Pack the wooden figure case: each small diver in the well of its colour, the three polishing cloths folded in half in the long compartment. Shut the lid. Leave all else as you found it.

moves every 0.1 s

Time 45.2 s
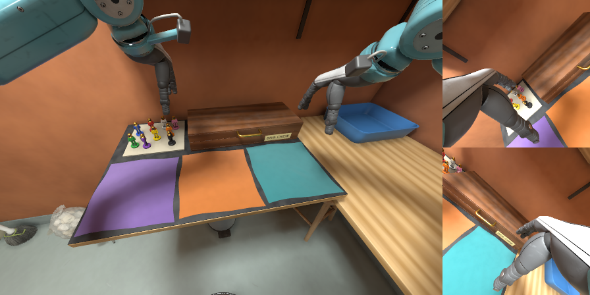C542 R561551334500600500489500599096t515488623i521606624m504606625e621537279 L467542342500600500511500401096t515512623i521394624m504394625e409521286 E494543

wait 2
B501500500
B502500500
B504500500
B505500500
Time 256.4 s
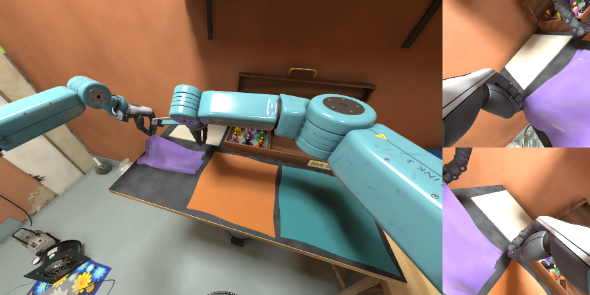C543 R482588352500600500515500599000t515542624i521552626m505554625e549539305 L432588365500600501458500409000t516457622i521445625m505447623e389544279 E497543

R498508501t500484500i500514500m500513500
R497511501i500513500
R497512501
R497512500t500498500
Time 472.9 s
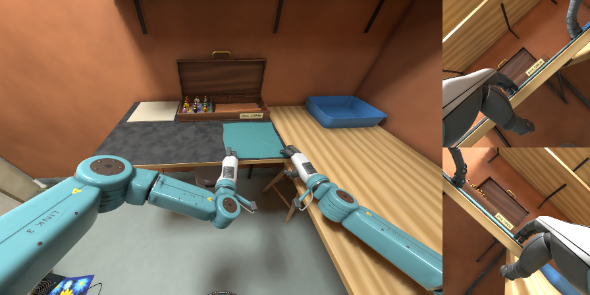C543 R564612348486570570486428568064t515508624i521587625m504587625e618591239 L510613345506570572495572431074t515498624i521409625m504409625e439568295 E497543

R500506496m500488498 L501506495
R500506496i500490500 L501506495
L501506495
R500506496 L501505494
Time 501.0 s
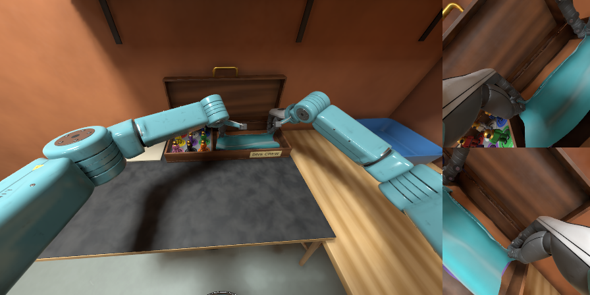C543 R553596378496599516480484597000t515542624i522550625m504550625e601568289 L502596373501599516492516402000t515461624i520449625m505450623e439552299 E497543

R500508501e500499501 L500507501
L500504500
hold
hold
hold
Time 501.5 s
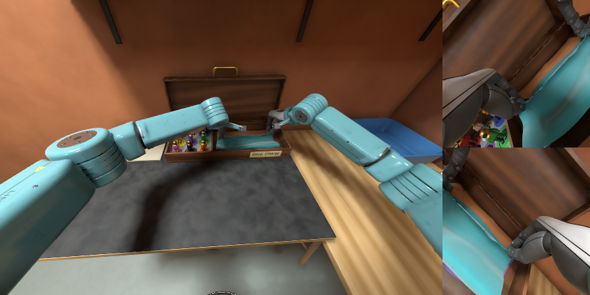C543 R553597378497599516480484597000t515542624i522550625m504550625e601568289 L502597373501599516492516402000t515461624i520449625m505450623e439553299 E497543

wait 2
R501500499 L500499498
L500499496
R501499498 L500499495e496496501
R500499497 L500499494
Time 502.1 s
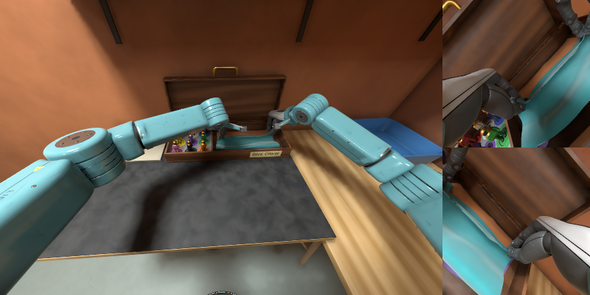C543 R553597377497599516480484597000t515542624i522550625m504550625e601568288 L502597372501599516492516402000t515461624i520449625m505450623e438552299 E497543

R500499497 L500498493
R500499497 L499498493
R501499497 L500499494
R501499498 L500499496
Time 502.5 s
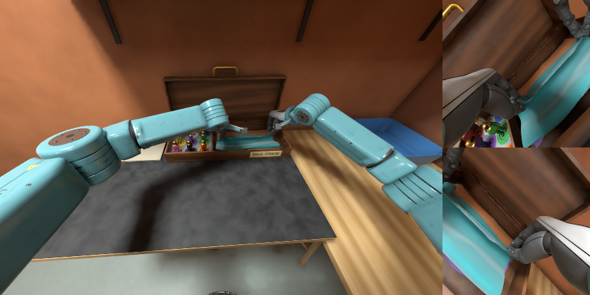C543 R553596376497599516480484597000t515542624i522550625m504550625e602568288 L502596369501599516492516402000t515461624i520449625m505450623e436551299 E497543

L500499497
R500500499
hold
hold
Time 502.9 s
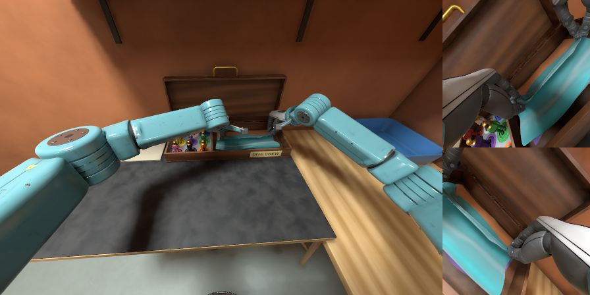C543 R553596376497599516480484597000t515542624i522550625m504550625e602568287 L502595368501599516492516402000t515461624i520449625m505450623e436551299 E497543

hold
R501501502501500500500t502515495i498489496m500496498 L499502503t501488496i500510496m499500500
R501502503502500501500t501505498i499499499m500503499 L499503506501500500500t501496498i501501499m500495501
R500502504502500501500t500493500i500503499m500510500 L499504509502500500500t500504500i501492500m500490502
R500502504502500500500t500490500i500512500m500512500 L500503509503500500500t500508501i500488501m500489502
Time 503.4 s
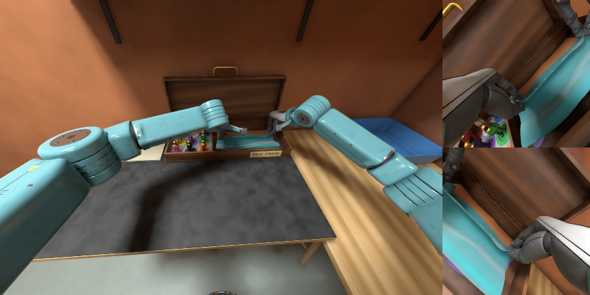C543 R554597377496598518481482596000t514540624i521550626m504554625e602569287 L502596371501599517492517402000t515461623i521447625m504446624e437552299 E497543

R499501505502500500500t501489500i500511499m500510500 L500501508503500500500t500509501i500489500
R499501505503500501500i500513500m500505500 L500500508503500500500t500506501i500494500
R499499505504500501500t500497500i500505500m500501500 L500499508504500500500t500502500i500499499
R500498505504500501500 L500499508504500499500i500501500
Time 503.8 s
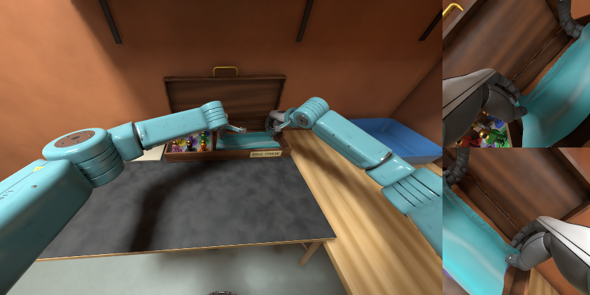C543 R553597379496598522481478596018t515530624i521563625m504563625e602569287 L502597374501598522493522403016t515469624i521437625m504438625e438553299 E497543

R500496505504500501500t500501500 L500497507505500499500
R499495506505500501500 L499495507505500499500
R499493505506500501500 L499492507506500500500
R499491504506500501500 L499490506506500500500
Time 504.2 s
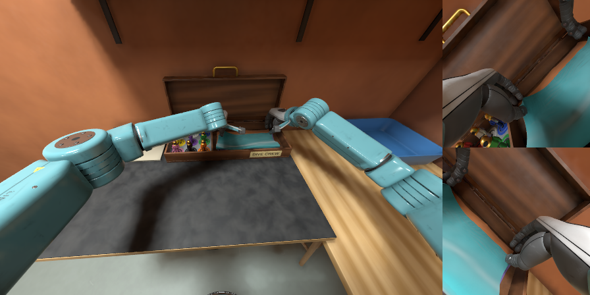C543 R553595381494596528481471594017t515531624i521563625m504562625e602570287 L502594378502596529493529405016t515469624i521438625m504438625e438553299 E497543

R501491503505500501500 L500491504505500500500
R501491501 L500492502
R500488500502500500500 L500489501502500499500
R500484500503500501500t500497500i500503500m500504500 L500484501503500499500t500503500i500497500m500497500
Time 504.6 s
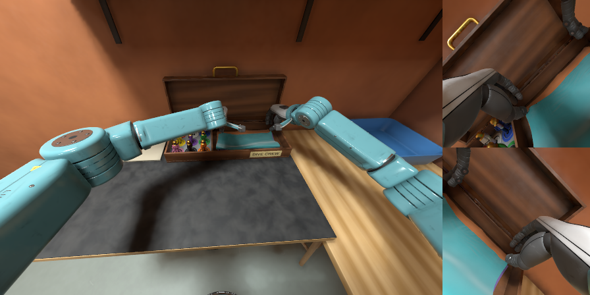C543 R553590382493594533481466592017t515531624i521563625m504562625e603570286 L501590379503594534493534406016t515469624i521438625m504438625e437552299 E497543

R500481499503500501500t500494500i500506500m500506500 L500481499503500500500t500506500i500494500m500494500e496489501
R500480497502500501500 L500479497503500500500m500494500e496487501
R500480494502500500500 L500479495502500500500
R501480492502500500500 L500480493502500500500
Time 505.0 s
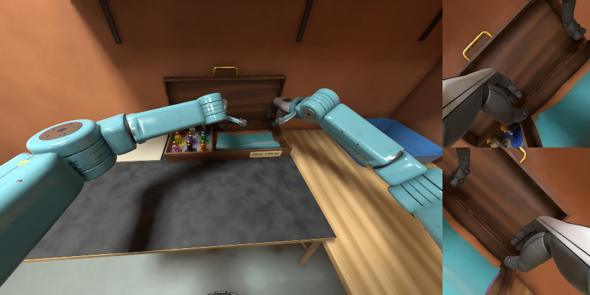C543 R553582381493593537482462591028t515526624i521568625m504568625e604568286 L501582378503593538493538408027t515474624i521432625m504432625e435548299 E497543

R501481490502500500500 L501482490502500500500
R501482488502500501500 L501482488502500500500
R500485487 L501484487
R501488488501500500500 L500487488501500500500
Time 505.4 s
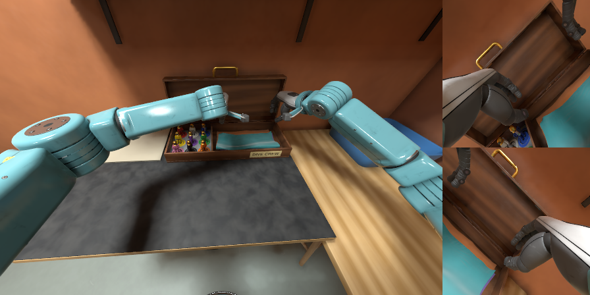C543 R553575377492592539482460590028t515525624i521569625m504568625e607566285 L502575374503592540493540409028t515475624i521432626m504432626e432545299 E497543

R501491491 L501491490
R501493493 L501494493
hold
hold
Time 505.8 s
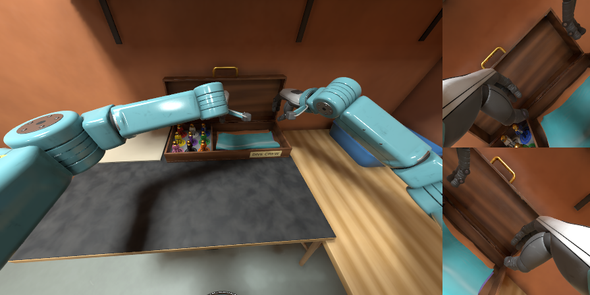C543 R554572374492591540482459589028t515525624i521569625m504568625e609565283 L502572371503591541493541409028t515475624i521432626m504432625e431544299 E497543

L500500500
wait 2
Rt500499500i500502501
Rt500491502i499511503m500493496
Rt500478502i497524502m501479477
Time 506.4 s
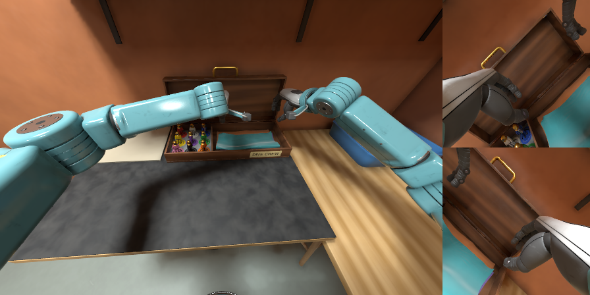C543 R554572374492591540482459590034t515521625i521575627m504564623e609565283 L502572371503591541493541409028t515475624i521432626m504432625e431544299 E497543

Rt500468499i495528499m502476461
Rt500472497i495526496m502486459
Rt501481496
Rm500499489
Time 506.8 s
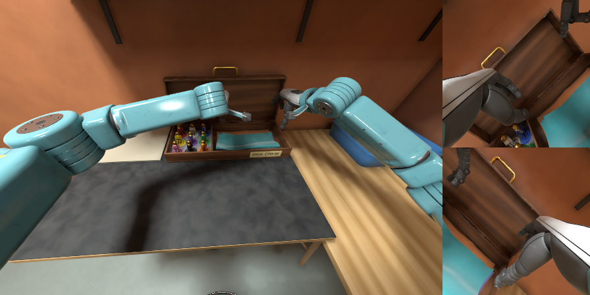C543 R554572374492591540482459590068t515491624i516604624m506545580e609565283 L502572371503591541493541409028t515475624i521432626m504432625e431544299 E497543

Rm500499494
Rt500499500
hold
hold
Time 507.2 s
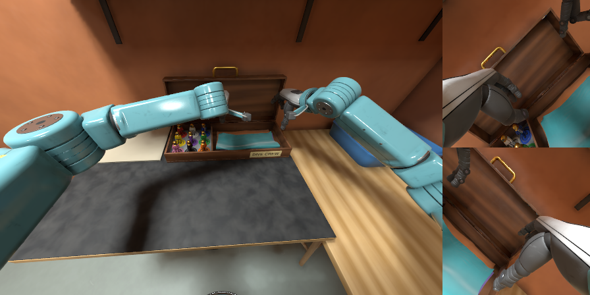C543 R554572374492591540482459590072t515488623i515606624m506544574e609565283 L502572371503591541493541409028t515475624i521432626m504432626e431544299 E497543

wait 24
R499500500t500503501i500496501 L499500500i500499500
R498497500t500511502i500489502 L495499498t500506500i500494500m500494500
R495494500501501500500t500516501i500484501 L490497494499500500500t500512500i500488500m500488500
R492490501502501500500i500486500 L482494490t500515500i500485500m500485500e480494497
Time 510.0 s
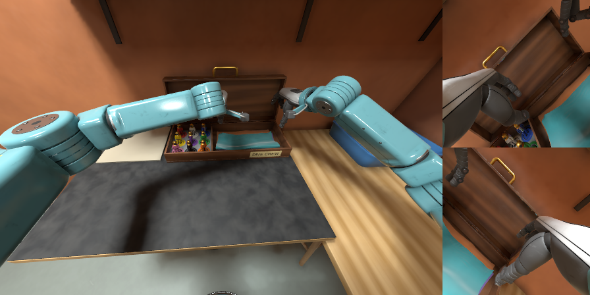C543 R553571374492591540482459590062t515494625i515598625m506544574e608565284 L501572370503591540493541409033t515477624i521429626m504429626e429544299 E497543

R488487501502501501500t500509500i500489500 L475492487498500500500
R486484502502501501500t500510500i500488500e492494509 L469491485
R485483502503502500500t500514500i500487500 L467490484498500500500
R485483503503502500500i500488500 L465491483497500500500
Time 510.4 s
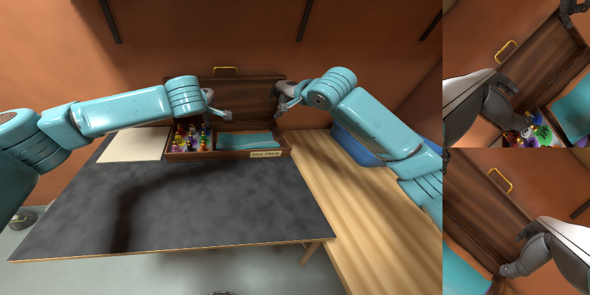C543 R548564375492590544484456588036t515511625i515579625m506544574e605563288 L488568363503592538493538408059t515490624i521416626m504416626e416542296 E497543

R484483503503502501500t500510500i500488500 L465492483497500500500
R484483504503502501500t500509500i500489500 L465493483497500501500e468494485
R483483504503501500500t500509500i500495500 L465494483497500501500e468494483
R483484505503501500500t500506500i500498500 L464495484e469496481
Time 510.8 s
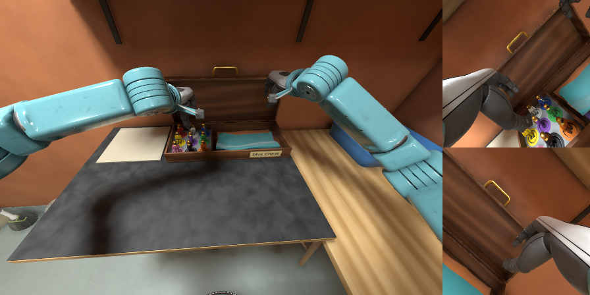C543 R541557376493588547487452587018t515523625i515567625m506544574e599561292 L473565356503594535493535407059t515490624i521416626m504416626e402540290 E497543

R483485505503502500500t501507498i501491498m500500499 L464495485498500500500e469497479
R483485505503502500500t500501500i500498500m500499500 L464495485497500500500
R483485505502501501500t500504499i500497499m500499500 L464496484497500500500
R483485506502501501500t500513497i501489497m500500498 L464496484498500500500
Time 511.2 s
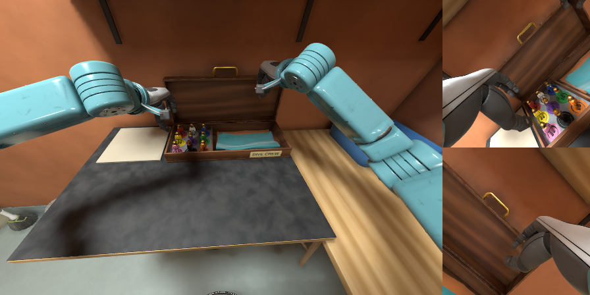C543 R534551379493586551489449585011t516527624i516563625m506543574e592558297 L458563349503595532493532406059t515490624i521416626m504416626e389539280 E497543

R482485505503501500500t499500500i500501500m500501500 L463496485498500501500
R482485506503501500500t501506499i501494499m500500499 L463497485497500501500
R483485506503501500500t500494502i499508502m500500502 L464497486
R483485507503501500500m500500501 L464498486498500500500
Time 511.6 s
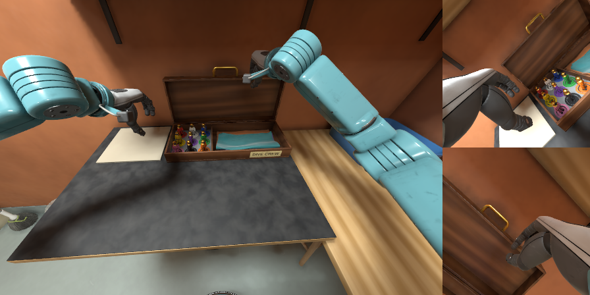C543 R526544381494584554490446583003t516533623i516559624m506543573e585555301 L443561343502596529492529405059t515490624i521416626m504416626e379539268 E497543

R483486507502501500500 L463498486498500500500e480498467
R483486508502501501500 L465498487498500500500e483496468
R482487508502501501500 L469498489498500500500
R482487509503501500500 L477499491
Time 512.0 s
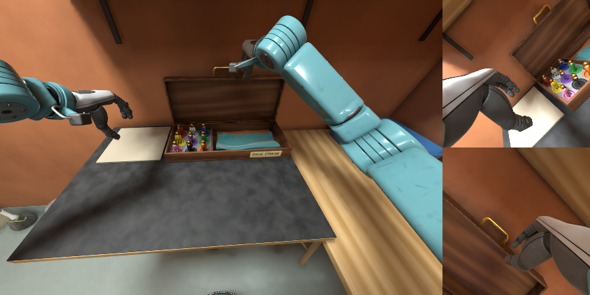C543 R520539384494583556492443582010t515529624i516564625m506544574e577551303 L430560338502596527492527404059t515490624i521416626m504416626e371538255 E497543

R482490511503501500500 L484501494
R482492513502501500500 L493501497499500500500
R483494514502502500500 L498500499
R484496515
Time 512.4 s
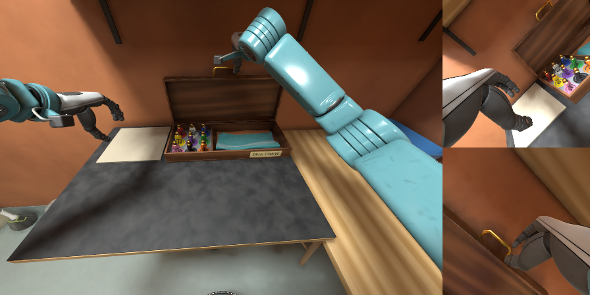C543 R512535390495581559494441580010t515529624i516565625m506544574e568547305 L424561336502597526492526404059t515490624i521416626m504416626e370539251 E497543

R485499517502501500500
R487502518502501500500
R490502516
R493502512
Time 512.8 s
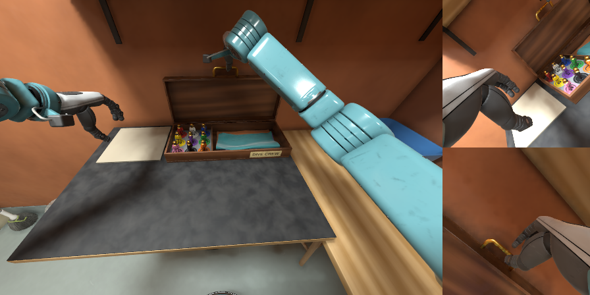C543 R506535397496579561495439579010t515529624i516565625m506544574e560544306 L424560336502597526492526404059t515490624i521416626m504416626e370539251 E497543

R496501509501500500500
R498501505
hold
hold
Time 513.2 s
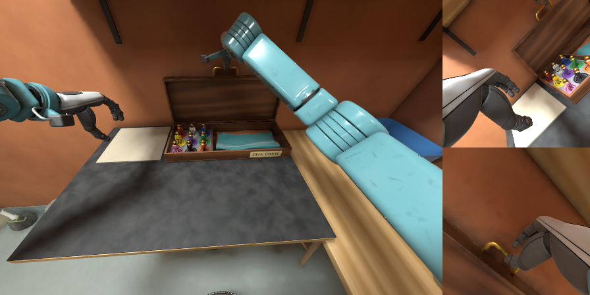C543 R505535399496579561495439579010t515529624i516565625m506544574e557544306 L424560336502597526492526404059t515490624i521416626m504416626e370539251 E497543

hold
R501502501
R500503502
R500506504
R499507506e499499500
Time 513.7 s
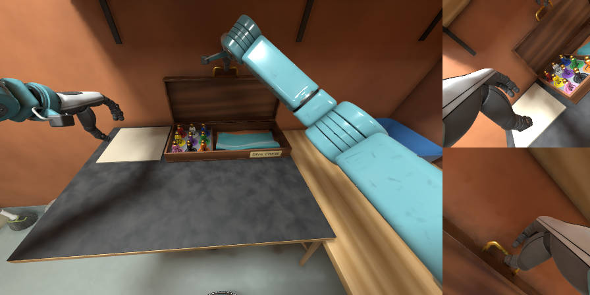C543 R505537400496579561495439579010t515529624i516565625m506544574e557544306 L424560336502597526492526404059t515490624i521416626m504416626e370539251 E497543

R500508507
R500508507
R499509506
R499508506
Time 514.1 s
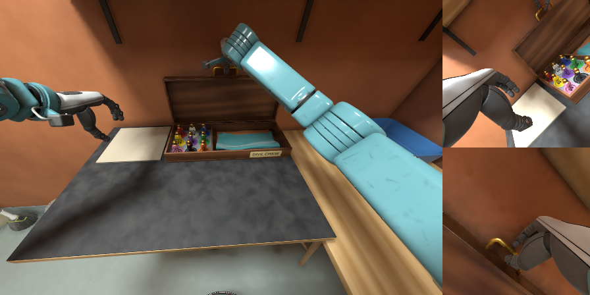C543 R505540403496579561495439579010t515529624i516565625m506544574e556544306 L424560336502597526492526404059t515490624i521416626m504416626e370539251 E497543

R500506505
R500504503
R500503502
hold
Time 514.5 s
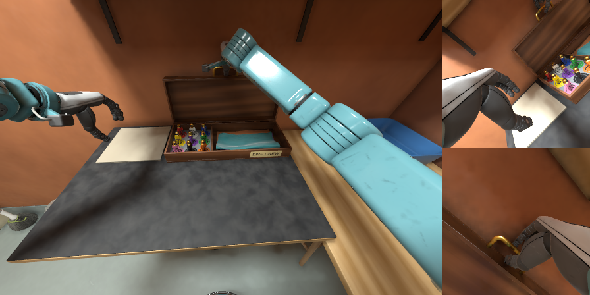C543 R505542404496579561495439579010t515529624i516565625m506544574e555545306 L424560336502597526492526404059t515490624i521416626m504416626e370539251 E497543

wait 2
Rt500505500i500496500
hold
Rt500505500i500496500
Rt500505500i500496500
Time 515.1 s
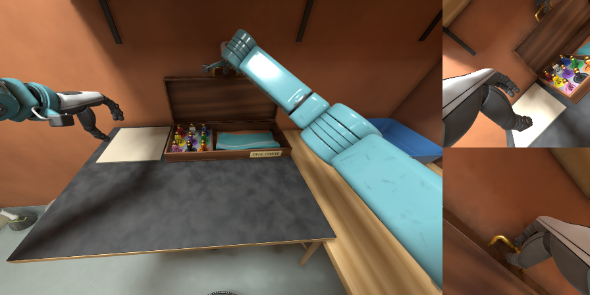C543 R505542405496579561495439579004t515534624i516561625m506544574e555545306 L424560336502597526492526404059t515490624i521416626m504416626e370539251 E497543

Ri500496500
Rt500504500i500499500
Rt500505500i500501500
hold
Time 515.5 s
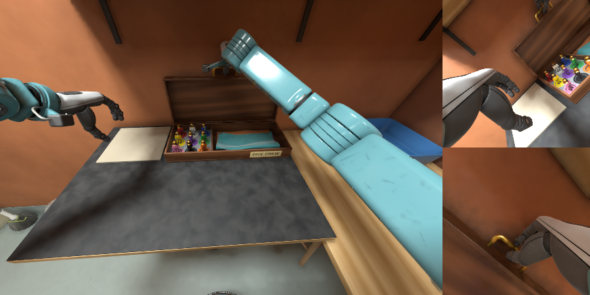C543 R505542405496579561495439579000t516538625i516560626m506544574e555545306 L424560336502597526492526404059t515490624i521416626m504416626e370539251 E497543

Rt500505500
Rt500504499i501494499
Rt501513495i503483495m500500497
Rt503524488i505473488
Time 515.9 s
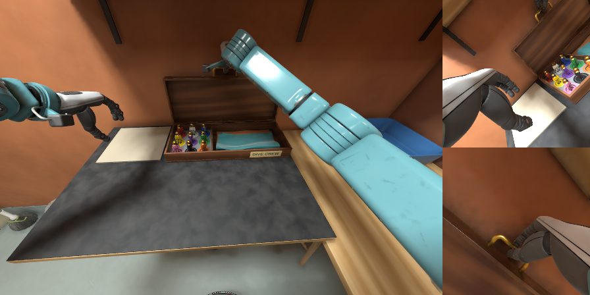C543 R505542405496579561495439579000t516542624i516559626m506544574e555545306 L424560336502597526492526404059t515490624i521416626m504416626e370539251 E497543

Rt504529484i506469484m500500497
Rt503528485i505472485m500500497
Rt503527485i505475487m500500497
Rm500500497
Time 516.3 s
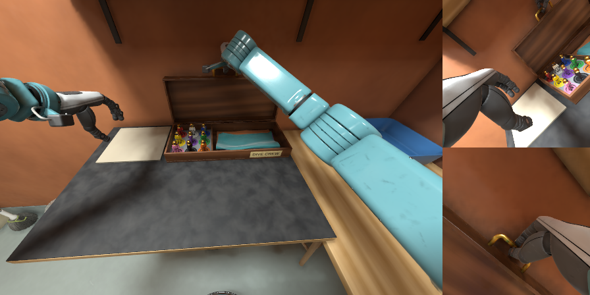C543 R505543405496579561495439579000t516545623i517553624m506544570e555545305 L424560336502597526492526404059t515490624i521416626m504416626e370539251 E497543

Rm500500497
hold
Rm500500497
R500497498
R500498497m500500497
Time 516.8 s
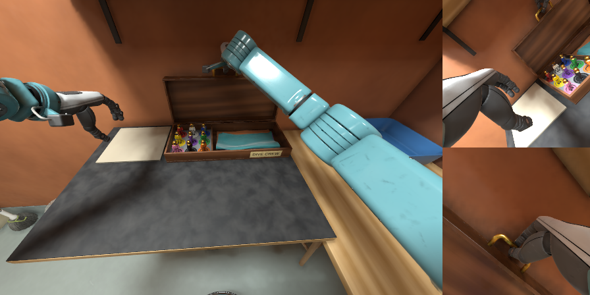C543 R505543405496579561495439579000t516545623i517553624m506544566e555545305 L424560336502597526492526404059t515490624i521416626m504416626e370539251 E497543

R500499495
R500499490
R501498486m500501498
R501498483498500500500
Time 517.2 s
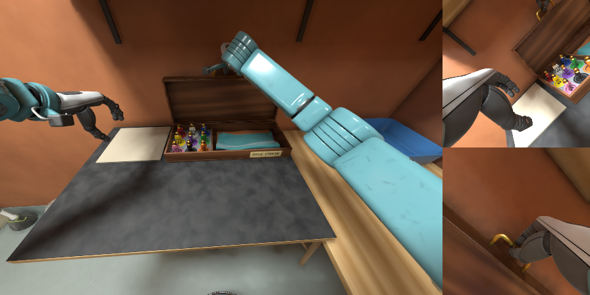C543 R505543402496579561495438579000t516546623i517553624m506544564e558547305 L424560336502597526492526404059t515490624i521416626m504416626e370539251 E497543

R501498481497501500500t504526487i505474486
R501498480497500500500t503526486
R502499480497500500500
R502500480t500498501i500501501m500498512
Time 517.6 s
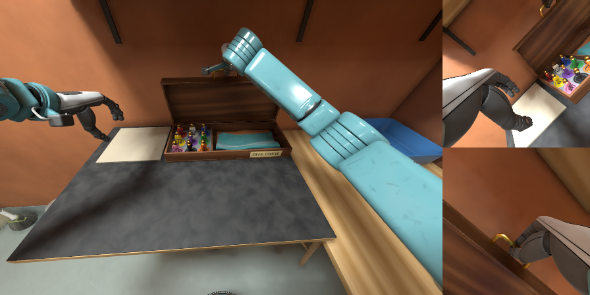C543 R506542393496581559495441581000t515546623i517553624m506545563e562549305 L424560336502597526492526404059t515490624i521416626m504416626e370539251 E497543

R501501480497500500500t501510496i501490496m500498509e510502499
R501502480497500500500t503521490i504478489m500499505e509501499
R502503481497500499500t504528485i506472484m500500497 L500500500
R502503481497500500500i506474485
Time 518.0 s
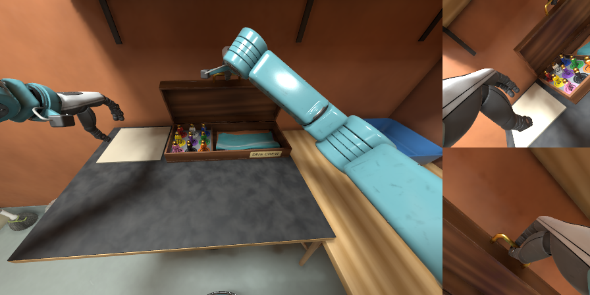C543 R506544385497583556495444583000t515545623i517553624m506543570e566551305 L424561336502597526492526404059t515490624i521416626m504416626e370539251 E497543

R501503481497500500500m500500497
R501504481497500500500i505475486m500500497
R501505481m500500497
R502505481497500500500m500500497
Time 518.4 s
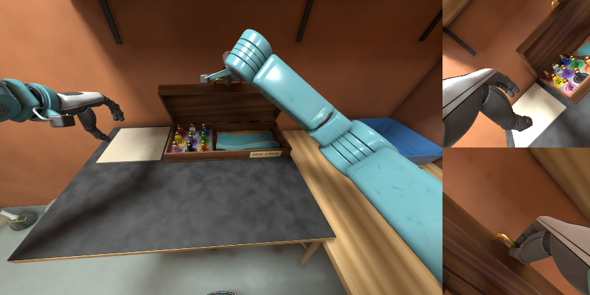C543 R506546377496585553495447585000t515545623i517553624m507543566e568553304 L424561336502597526492526404059t515490624i521416626m504416626e370539251 E497543

R502506482497500499500m500501498
R501506482497500499500m500501498
R501507482
R501508483497500500500m500501499
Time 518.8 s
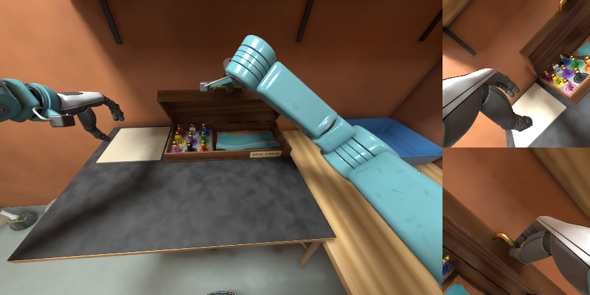C543 R507549371497587550494450586000t515545623i517553624m507544564e570556304 L424561336502597526492526404059t515490624i521416626m504416626e370539251 E497543

R501508483497500500500e505503499
R501509483497500500500
R501509484498500500500
R501505490
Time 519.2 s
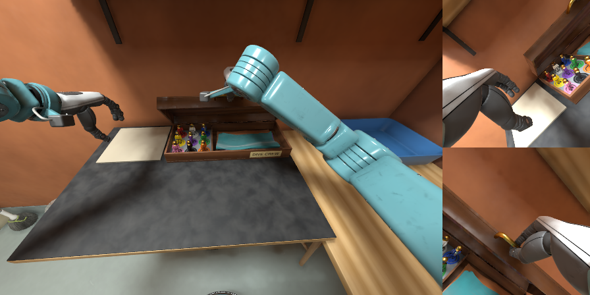C543 R507553363497588547495453588000t514545623i517553624m507545563e572558303 L424561336502597526492526404059t515490624i521416626m504416626e370539251 E497543

R501501496499500500500
hold
hold
R501504493499500500500
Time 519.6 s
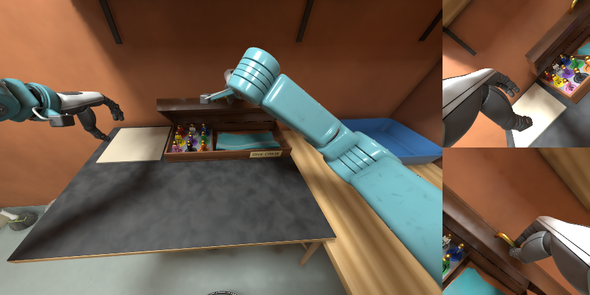C543 R508554362497589546495454589000t514546623i517553624m507545563e572559303 L424561336502597526492526404059t515490624i521416626m504416626e370539251 E497543

R501509487498500500500
R501512485498500500500
R501512485498500500500
R501513486497500499500
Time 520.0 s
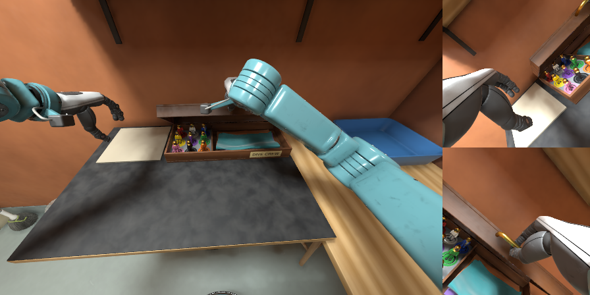C543 R508558357497590544495456590000t513546623i517553624m507545563e573562302 L424561336502597526492526404059t515490624i521416626m504416626e370539251 E497543

R501513486497500499500
R501514487497500500500
R501514487497500500500t506526486
R501514488497500500500
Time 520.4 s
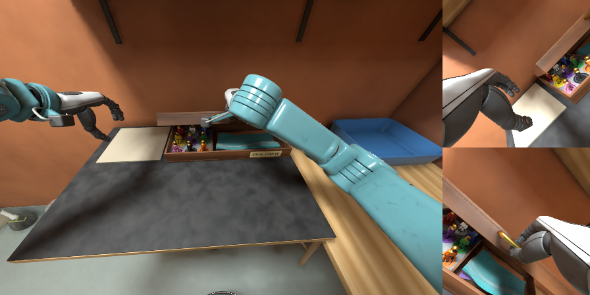C543 R508564352497591540494459591000t513546622i517553624m507545563e574566300 L424561336502597526492526404059t515490624i521416626m504416626e370539251 E497543

R501515489
R501515489498500500500e504506497
R501516490497500500500
R500516491497500500500
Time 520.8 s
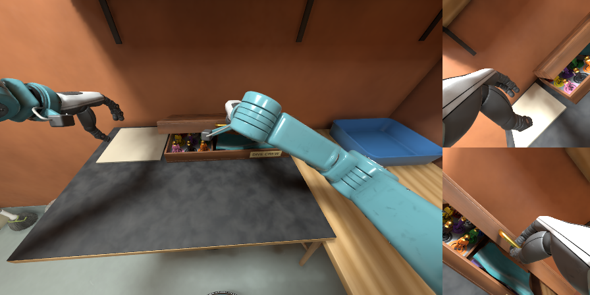C543 R508571347497593537494463593000t512546622i517553624m507545563e576569299 L424561336502597526492526404059t515490624i521416626m504416626e370539251 E497543

R500517491497500500500
R501517492
R501517493
R500517493
